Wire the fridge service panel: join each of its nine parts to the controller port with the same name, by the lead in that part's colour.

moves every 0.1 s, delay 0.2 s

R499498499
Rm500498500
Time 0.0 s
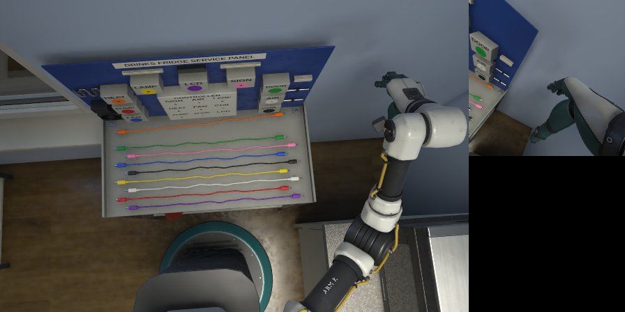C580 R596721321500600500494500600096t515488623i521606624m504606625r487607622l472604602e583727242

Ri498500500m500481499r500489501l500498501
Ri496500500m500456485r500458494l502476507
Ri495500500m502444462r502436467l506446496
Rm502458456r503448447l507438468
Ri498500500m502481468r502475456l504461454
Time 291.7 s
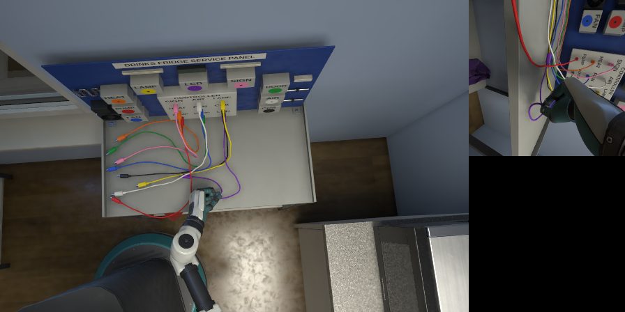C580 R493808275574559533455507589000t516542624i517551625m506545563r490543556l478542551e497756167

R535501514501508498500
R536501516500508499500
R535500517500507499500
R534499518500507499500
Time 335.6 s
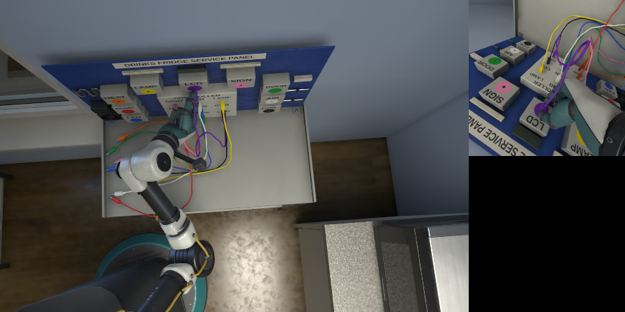C580 R479734331527495596514599501007t516531624i515564626m507543574r490541566l478540559e476761228

R500498499500499497500
hold
R499498499500500499500
R499498499
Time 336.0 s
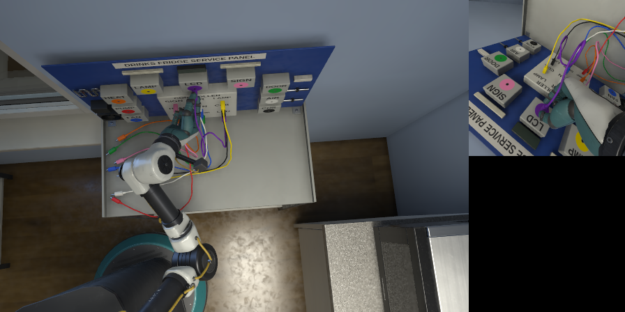C580 R480734331522493597522598502007t516531624i515564626m507543574r490541566l479539560e477761226

hold
hold
R498499499502501497500
R497500499503502494500
R497501499503503493500
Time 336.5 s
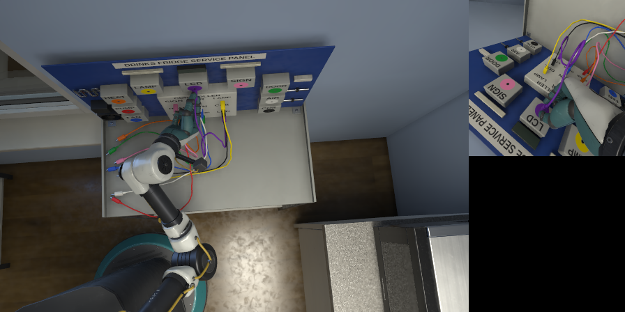C580 R480734330522492597523597502007t516531624i515564626m507543574r490541566l479539560e477761226

R498500499503503493500
hold
hold
hold
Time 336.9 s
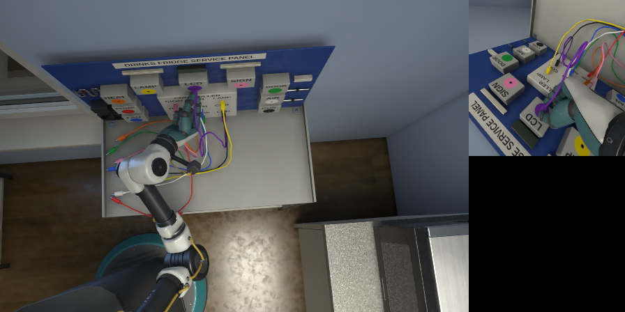C580 R480734330525486596532595505007t516531624i515564626m507543574r490541566l479539560e472764225

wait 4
Rt499504500i500493499
hold
Ri501494500
Rt500499500i500499500
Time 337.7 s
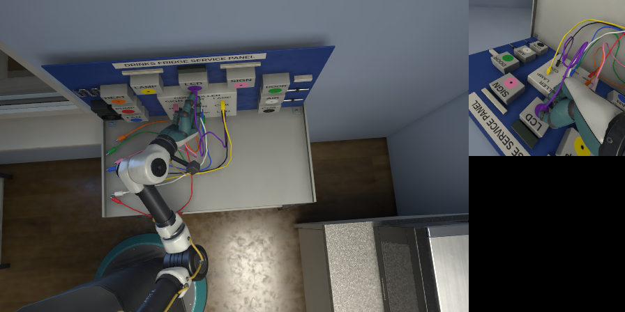C580 R480734330525486596532595505004t515533624i515560626m507543574r490541566l479539560e471765225

Rt502516495i503484494m500500499r500500499l500501499
R499498499t504531486i506469484m500500497r500500497l500500497
Rt506541478i509460475l501500497
Rm500500497r500500497l501500497
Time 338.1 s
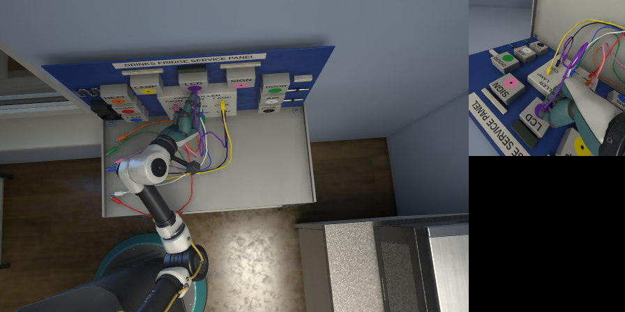C580 R480734330525486596532595505001t515535624i516557625m507543573r490541565l479539559e471765224

Rm500500497r500500497l501501497
Rm500500497
Rm500500497r500500497l500500498
Rm500500497r500501497l500500498
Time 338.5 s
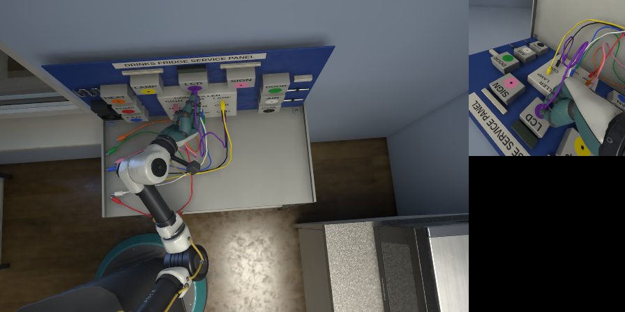C580 R480734330525486596532595505000t515536624i516557625m507544569r490540561l479540555e471765224

hold
Rm500500497r500501497l500501498
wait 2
R500497499498498500500m500501498r500501499l500501499
R501496499496496499500
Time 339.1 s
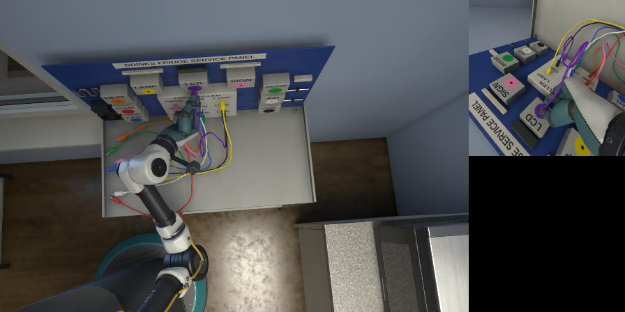C580 R480734330525486596532595505000t515536624i516557625m507544565r490541557l479540552e471765224

R501496500496496499500
R499498503
R498498505
R498498507
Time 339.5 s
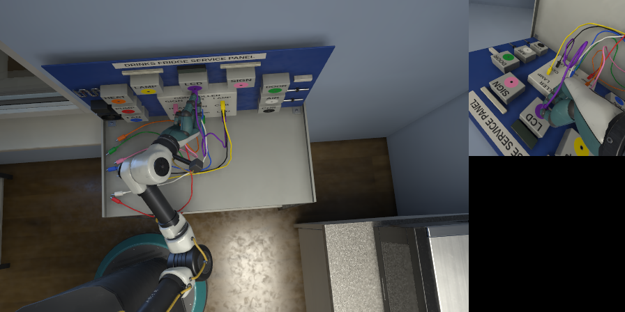C580 R480734330521490597533594503000t514537623i516557625m507545563r490542556l478541551e475763225

R498497508497500500500
R498497508495499500500
R499499508499497500500
R500501508504495500500
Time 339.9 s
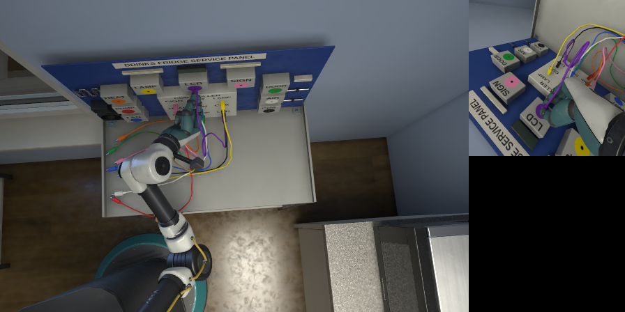C580 R480734331521491597533594502000t515537623i516557625m507545563r490542556l478541551e474763226

R498502508507498501500
R496502508507503501500
R495500508502505500500
R495498508497505500500
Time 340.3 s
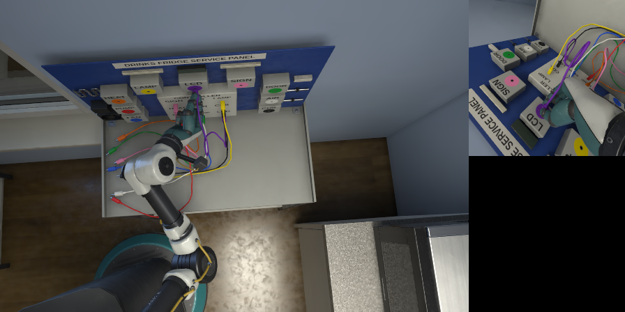C580 R481734331518489598532594504000t515537623i516558625m507545563r490542556l478541551e477762225

R496497507496501500500
R497498507498498500500
R499499507500497500500
hold
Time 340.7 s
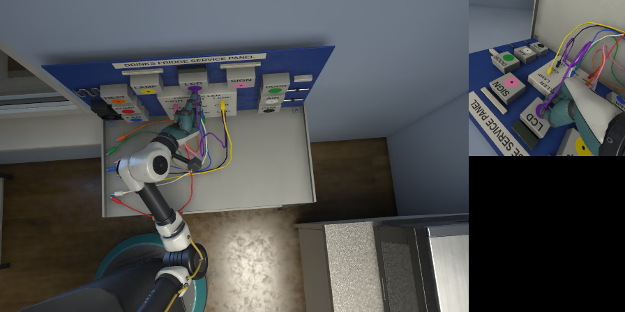C580 R480734331524490597532595502000t515537623i516558625m507545563r490542556l478541551e471763227

hold
hold
R497497509497500500500
R496497510495499500500
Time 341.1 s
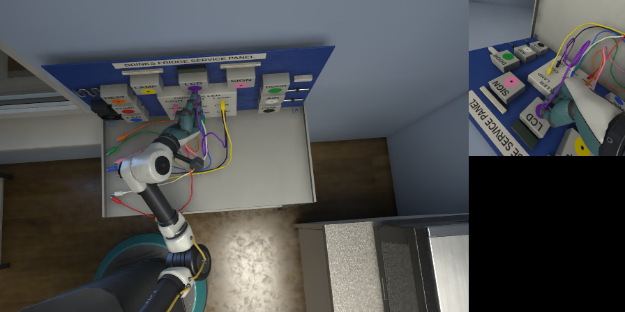C580 R480734331521490597532595502000t515537623i516558625m507545563r490542556l478541551e473763226

R497498511499497500500
R498501510504495500500
R498502510507498500500
R496502510507502501500
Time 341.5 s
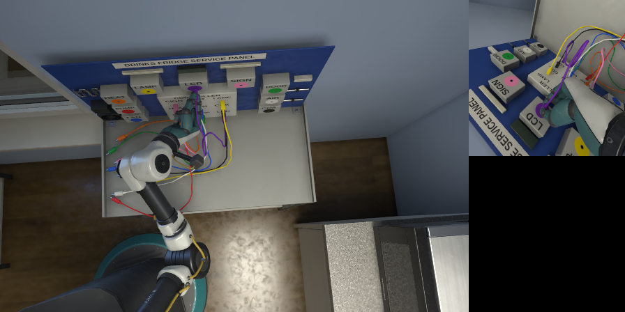C580 R480733331521494598533595499000t515537623i516558625m507545563r490542556l478541551e473762228

R494500510502505500500
R494498509497504500500
R495497509496500500500
R498498509499497500500
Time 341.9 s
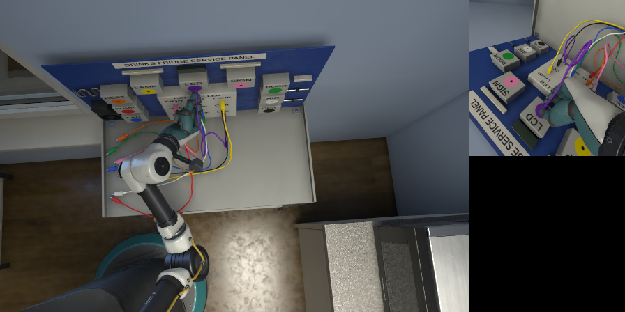C580 R480734331523488597533594504000t516537623i516558625m507545563r490542556l478541551e472764226

R498498509500497500500
R498498509
hold
hold
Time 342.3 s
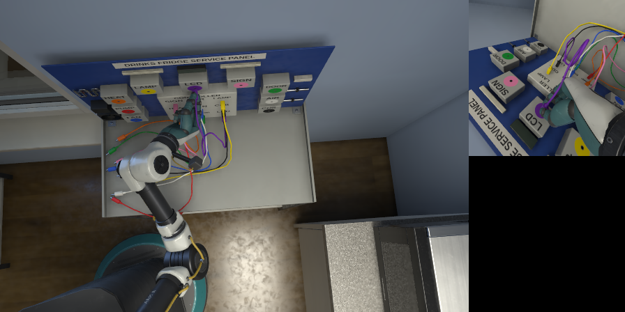C580 R480734331522490597533595502000t516538623i516558625m507545563r490542556l478541551e472763227

R497497510498499500500
R497496511496499500500
R499498512499496500500
R499500510504495500500
R498501507507498500500
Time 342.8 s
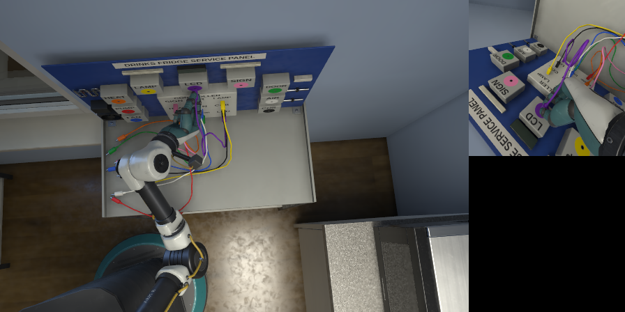C580 R480734332521493597533594499000t516538623i516558625m507545563r490542556l478541551e471762229

R497502507507503501500
R495501508502505501500
R495499507497504500500
R496498507496500500500
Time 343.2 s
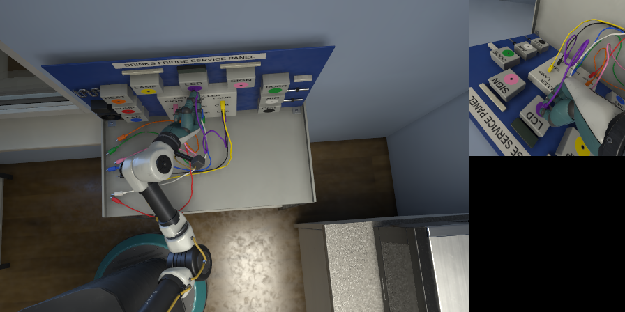C580 R480734333520487597533594506000t516537623i516558625m507545563r490542556l478541551e473763226

R498499507498497500500
R498499507500497500500
hold
hold
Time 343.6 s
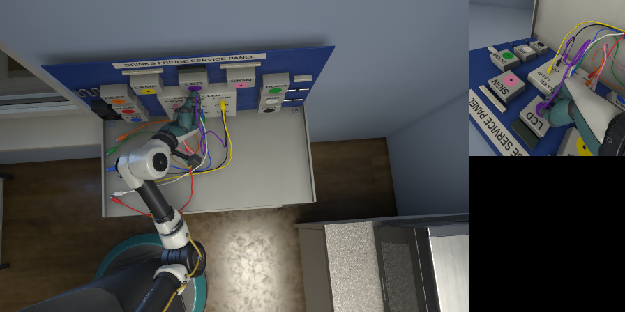C580 R480734333522491597532595502000t517537623i516558625m507545563r490542556l478541551e470763228

R497499503
R498499499
R498499497
R499499496
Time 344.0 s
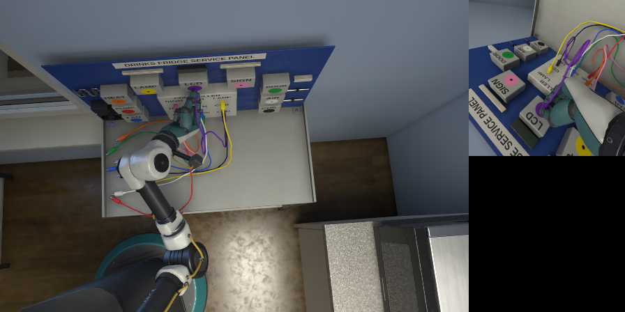C580 R480734332521490597533594502000t516537623i516558625m507545563r490542556l478541551e471763227

R499499495
hold
hold
hold
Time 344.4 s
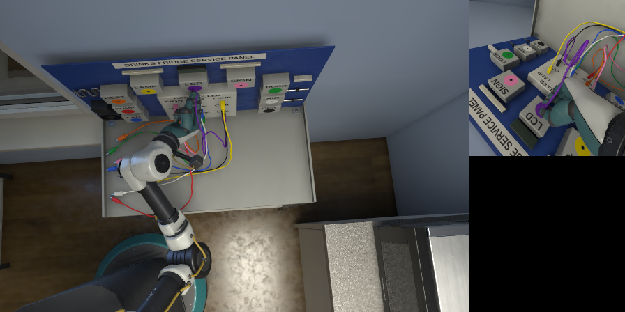C580 R480734332521490597533595502000t516537623i516558625m507545563r490542556l478541551e473763226

hold
Rt502521492i504478491
Rt501500500i500499500
Rt500498500i500502500
Rt500497499i499504499
Rt500495499i499506499m500500502r500499502l500499501
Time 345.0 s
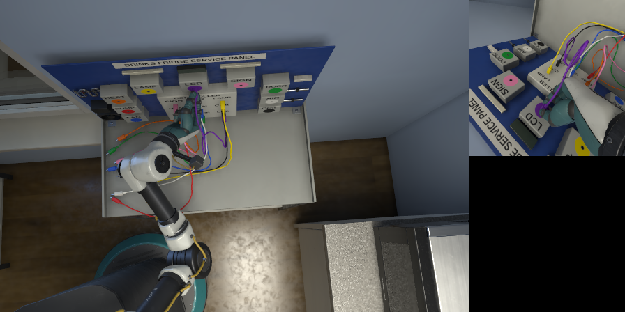C580 R480734332521490597532595502002t516535624i516559626m507545563r490542556l478541551e474763226

Rt499494500i499506499m500497504r500497503l501497503
Rt499496501i499503500m499499507r500499506l500498505
Rm499500504r500499504l500499503
Ri500499501m500500503r500500503l500500502
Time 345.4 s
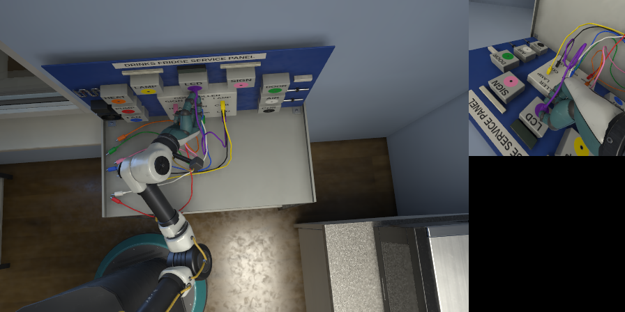C580 R480734331521490597532595502009t515530623i515565625m507543566r490540559l479539553e474763226

Rm500500502r500500502l501500502
R496499494r500500502
R491501486m500500502r500500502
R487503481501501504500m500500502r500500502l500500502
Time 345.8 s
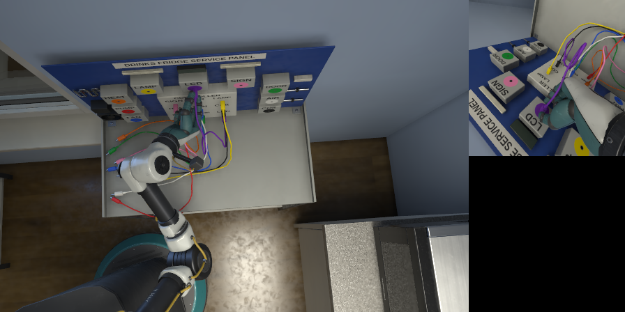C580 R480734331521490597532595502010t515529624i515566626m507543570r490540563l479539556e474763226

R485502481501504510500m500500502
R485501483502507518500m500500502r500500502l500500502
R485501483503510524500m500500502
R485502483504512528500m500501502
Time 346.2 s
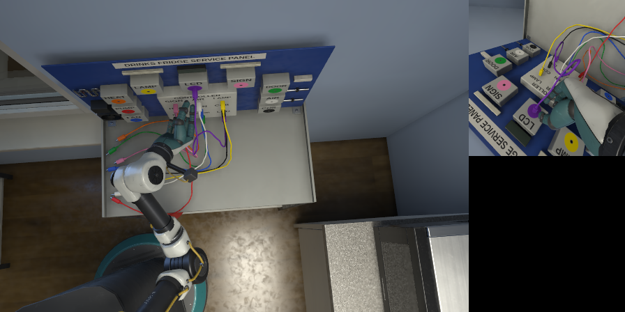C580 R475735324525491596524597502010t515529624i515565626m507543572r491540565l479539559e471766223

R485502484504512529500
R485503485503513529500
R486504485502513528500
R486504486502513528500
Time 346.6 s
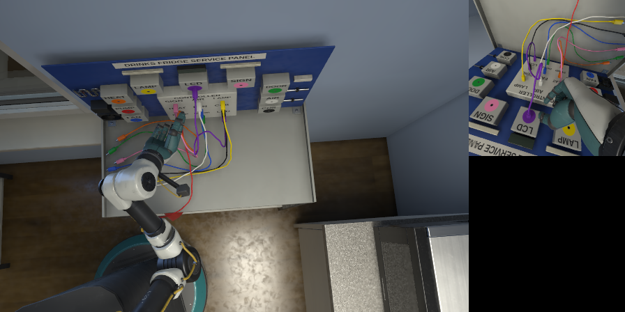C580 R471737319540498592492599506010t515529624i515565626m507543574r491540566l479539559e466767223

R486504487502514528500
R487505489502514528500
R486505489501515528500
R486506489500515528500
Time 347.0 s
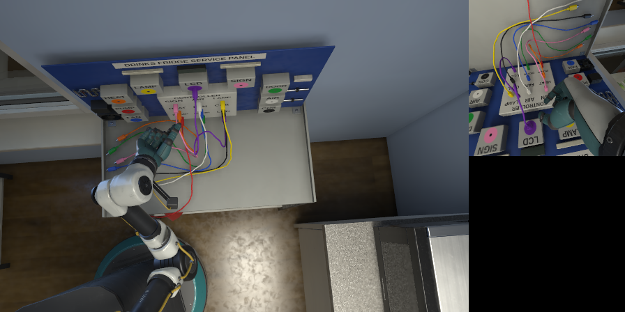C580 R467740313554514583456589514010t515529624i515565626m507543574r491540566l479539559e464768224

R484507490500516528500
R484509491499516528500
R483510491498516528500
R482512490497516527500
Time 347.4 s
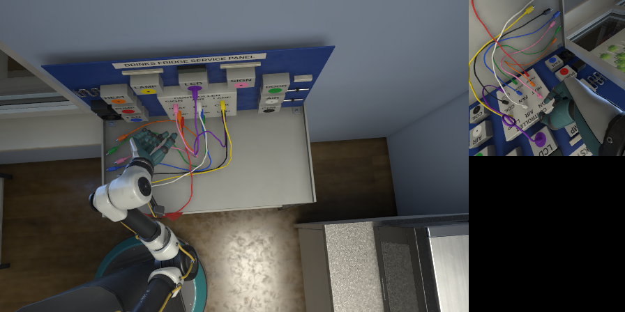C580 R462744309561536571430566526010t515529624i515565626m507543574r491540566l479539559e465767224

R481515490497516527500
R480518491496516527500
R479520491495516527500
R478523491494516527500
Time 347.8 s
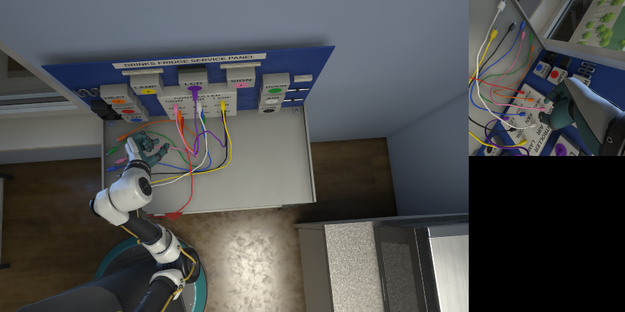C580 R454751304555563554417535544010t515529624i515565626m507543574r491540566l479539559e466768222

R477525491493516527500
R477526491492516526500
R476527491492517526500
R476528491491516526500
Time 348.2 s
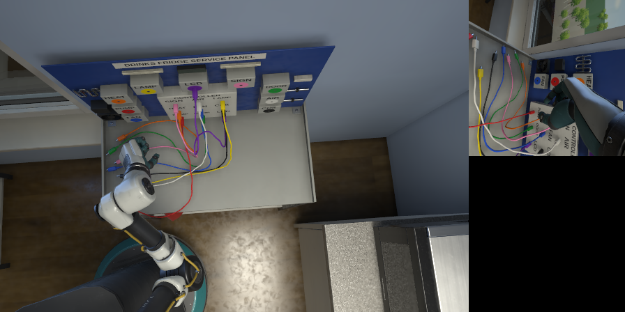C580 R445762300538585537421509560010t515529624i515565626m507543574r491540566l479539559e468770217

R476530491491516526500
R477531492490516525500
R477532492490516525500
R478531493489516525500
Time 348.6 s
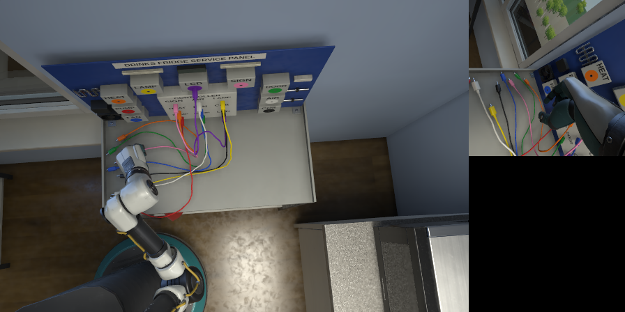C580 R435774296512597520436492576010t515529624i515565626m507543574r491540566l479539559e468772209

R479532493489516526500
R480532494489515525500
R481532494489515525500
R483532495488516525500
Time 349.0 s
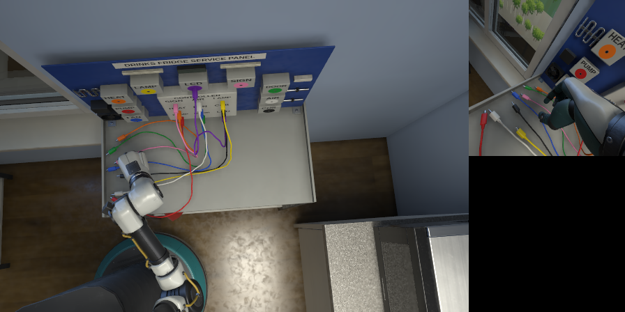C580 R425787293480598506459486590010t515529624i515565626m507543574r491540566l479539559e468775200

R486531495488516524500
R489529495490514521500
R491525496491512519500
R494519497493510515500
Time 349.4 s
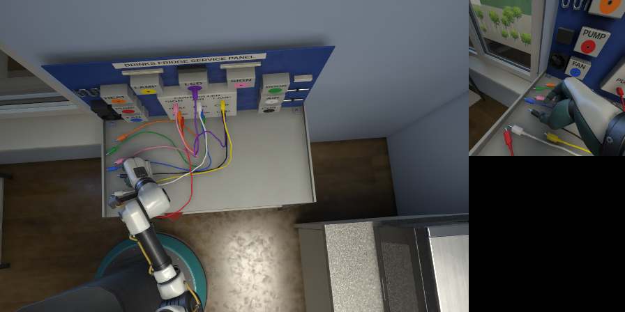C580 R418800291449586498483492598010t515529624i515565626m507543574r491540566l479539559e467776192

R496512498495507510500
R497507499497504506500
R498503500
R498501500499501501500
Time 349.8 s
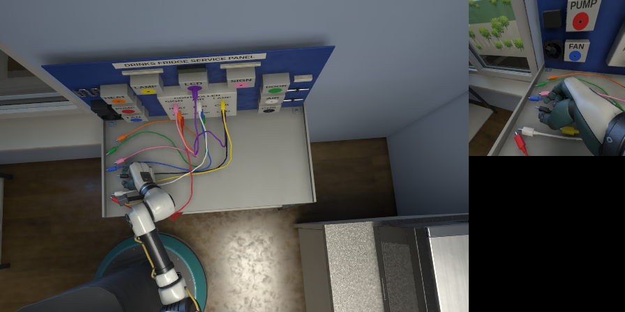C580 R416807289433574498496498600010t515529624i515565626m507543574r491540566l479539559e467776187

R499499500500501500500
R499499500
hold
hold
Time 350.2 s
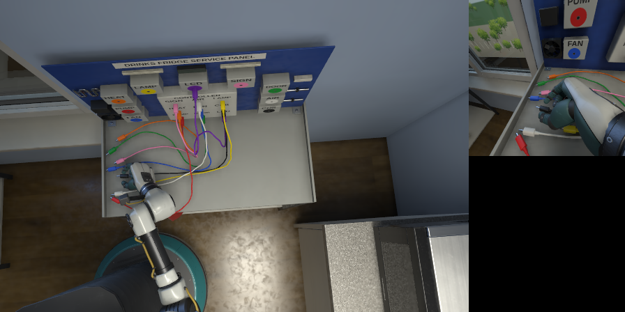C580 R415808290432573499498500600010t515529624i515565626m507543574r491540566l479539559e467776187

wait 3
R499499500
hold
hold
R498505504500502500500
R497511507500503500500
R497515506499503500500
R498514503
R499511500
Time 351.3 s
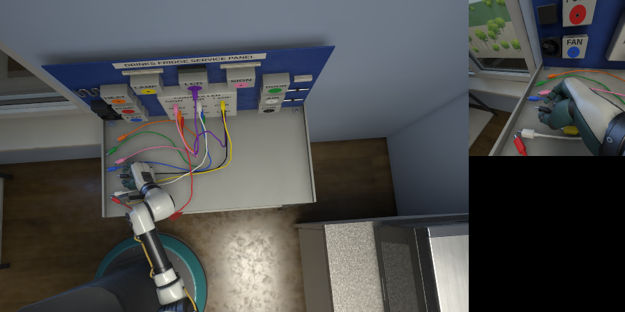C580 R415809290432573500499500600010t515529624i515565626m507543574r491540566l479539559e465777187

R499507499
hold
R499503499500500500500
hold
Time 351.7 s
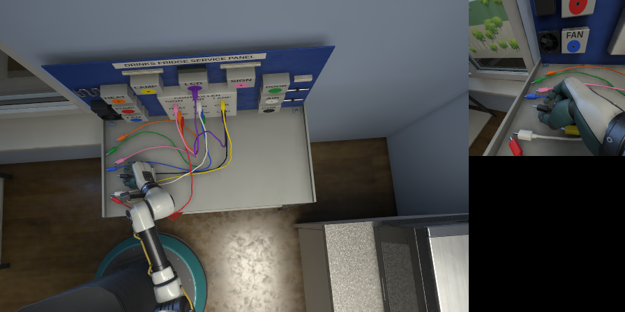C580 R415814292431573501501500600010t516529624i515564626m507543574r491540566l479539559e463777188

hold
Rt499504501i500494500
Rt499504500
Rt499505500i500494500
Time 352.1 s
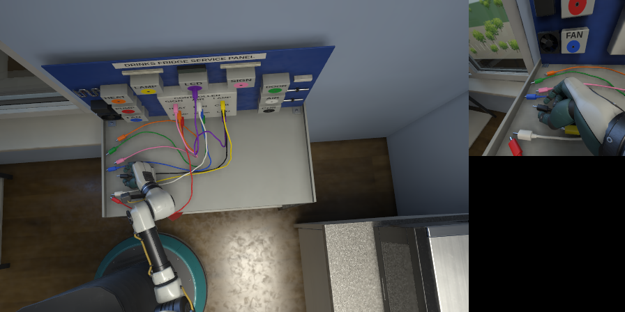C580 R415814292431572501501499600010t516529624i515564626m507543574r491540566l479539559e463777188

Rt499506499i501493499
Ri501493500
Rt499500500i501495500
Rt499506498i501493497m500500499r500500499
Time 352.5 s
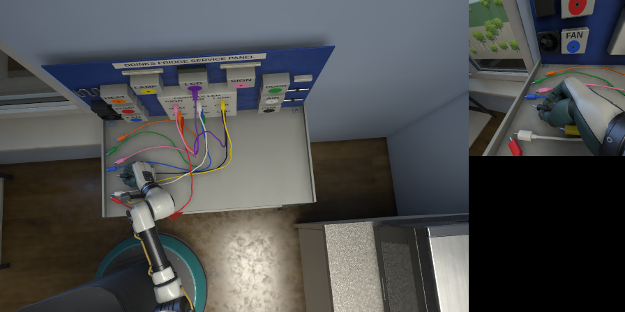C580 R415814292431572501501499600003t516533625i516559626m507544574r491540566l479539559e463777188

Rt500512496i502489495m500500497r500500497l500500498
Rt500516494i502485493l501500497
Rm500500497r500500497
R499501499t499515495m500500497r500500497l501501497
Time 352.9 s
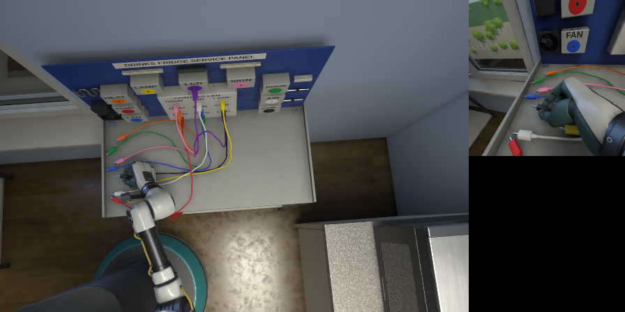C580 R415814292431572501501499600002t517534624i517557626m507544572r491540564l479539558e463777188

R500497499500501499500m500500497
R502490498500502499500m500500497r499500497l500500498
R506481498501507498500t500512497i502488496m500500497r499500497l500500498
R512474498503511497500t501508498i501492498m500500497l500500498
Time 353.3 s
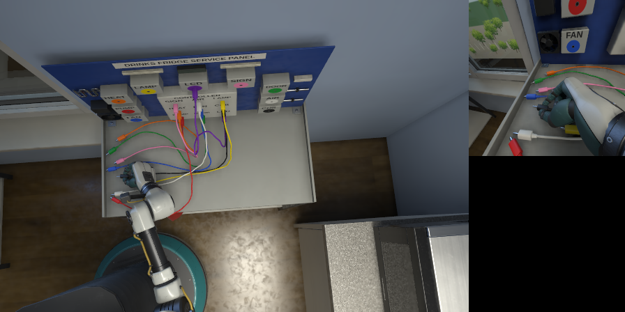C580 R415814292432573502502499600001t516534624i516556625m507544569r491540561l479540555e463777187

R520467497504516496500t502507498i501494498m500500497r500501498l500501498
R527462495505520495500t502509497i502492497
R534458494506523494500t502510497i502490496m500501498r500501499l500501499
R538457493506524494500t501512497i502489496m500501498r500501499l500501499
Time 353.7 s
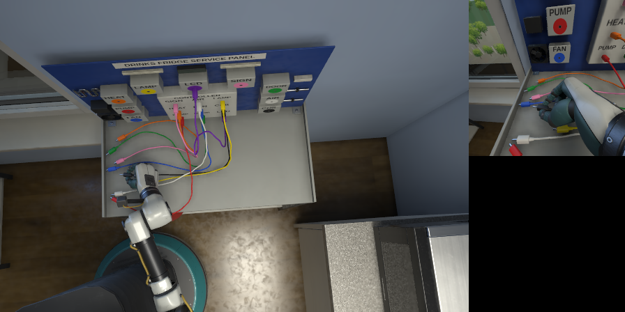C580 R421803291436575516519495598002t516534624i516557626m507544565r490540558l479540553e464777182

R543457493506525493500t501513496i501487495
R544459492506525493500t502515495i502486495r500501499l500501499
R545462492506525492500r500501499
R546464492505525492500
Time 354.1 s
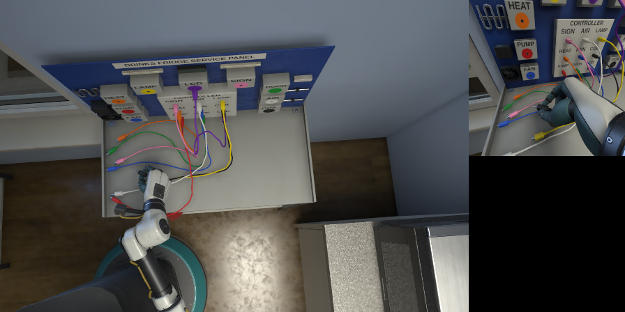C580 R436789290449578538545487588002t516534624i516557625m507545563r490541557l478541552e468775174

R547468492505525492500i502485494r499501499
R547471492505525493500
R548476494506526494500
R549481497506526494500
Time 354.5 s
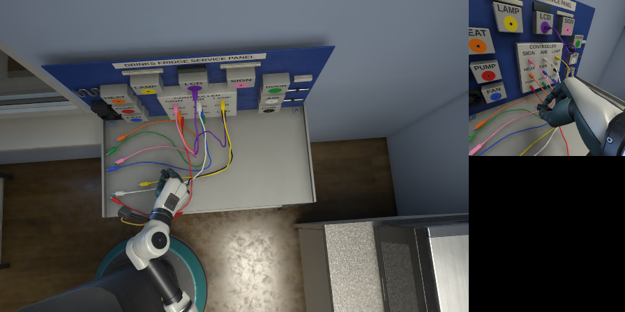C580 R455775287473578557570475567001t516535624i516557626m507545563r490542556l478542551e479770172

R553491502505526496500
R556500507504525498500
R559511515503523500500
R560518521502521501500
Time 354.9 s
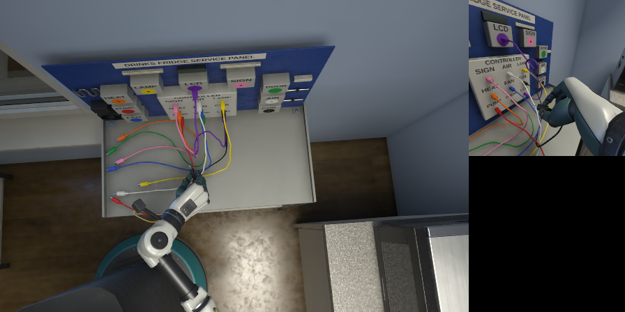C580 R479768286503573568587465534001t516534624i516557625m507545563r489542556l478542551e493762177

R558523526501518502500
R556524530500514504500
R553526534499511507500
R550526538499508510500
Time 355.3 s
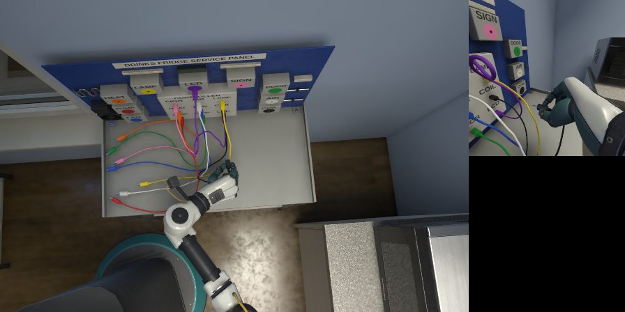C580 R503775294519572567594467509001t517534624i516557625m507545563r489542556l478542551e506751187

R546527542500506513500
R543527545500504515500
R535525544501502516500
R528521543501501516500
